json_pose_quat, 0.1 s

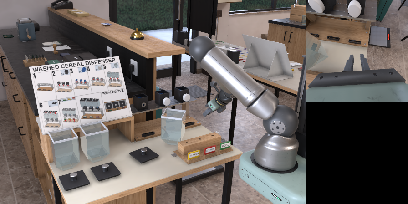R -45 -521 120, 12 -64 -76, -97 -25 6, 20. Base. Camera 922 714 809, -43 -82 -38, -88 47 0
{"arm": {"position": [-0.045, -0.521, 0.120], "rotation": [0.233, 0.748, -0.566, 0.256], "gripper": 0.020}, "base": [0.000, 0.000, 0.000]}

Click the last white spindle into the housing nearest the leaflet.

{"arm": {"position": [-0.057, -0.488, 0.104], "rotation": [0.180, 0.788, -0.548, 0.214]}}
